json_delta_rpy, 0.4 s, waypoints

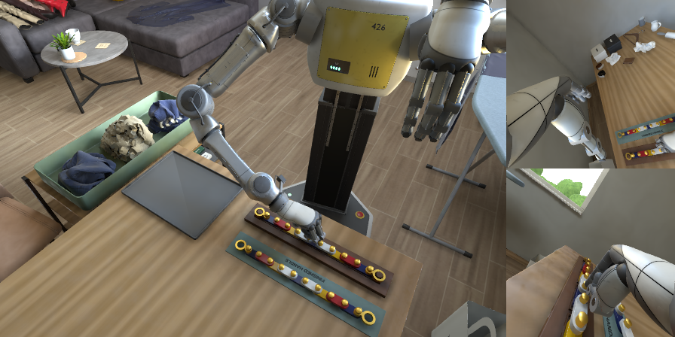R 510 25 55, 6 44 -89, 20 87 45, 0, tips 22 47 87, 18 55 135, 6 47 80, -10 43 71. L 577 128 583, 0 0 -100, -100 0 0, 104, tips 9 10 133, 25 -112 135, 6 -113 135, -11 -113 131. Base. Camera 1056 45 863, -66 -27 -71, -37 93 -1

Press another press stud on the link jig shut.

{"right": {"position": {"x": 2.6, "y": 4.2, "z": -2.5}, "rotation": {"roll": -1.3, "pitch": 0.4, "yaw": -0.4}, "thumb": {"thumb_x": 0.4, "thumb_y": 0.0, "thumb_z": 0.1}, "index": {"index_x": 0.9, "index_y": -7.5, "index_z": -2.5}, "middle": {"middle_x": 0.0, "middle_y": 0.0, "middle_z": -0.1}, "ring": {"ring_x": 0.0, "ring_y": 0.9, "ring_z": 0.5}}, "left": {"position": {"x": 3.9, "y": 0.9, "z": -1.5}, "rotation": {"roll": -0.1, "pitch": 0.1, "yaw": 0.0}}, "base": {"forward": 0.1, "left": 0.1, "turn_left": 0.0}}
